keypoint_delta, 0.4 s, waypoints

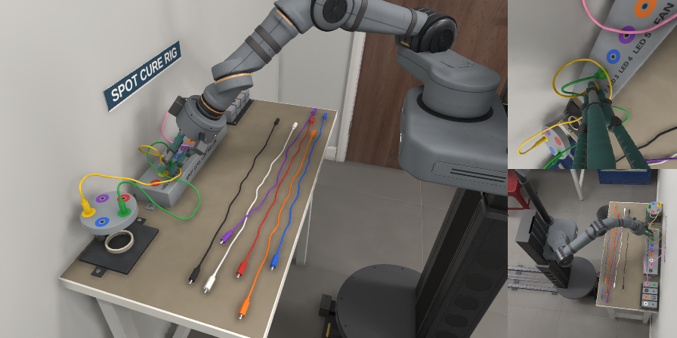R -224 557 749, -59 81 4, 50 32 80, 16. Base. Camera 632, -1 61 80, 100 1 0

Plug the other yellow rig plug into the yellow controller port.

R500498501495497492505503508 B500500500
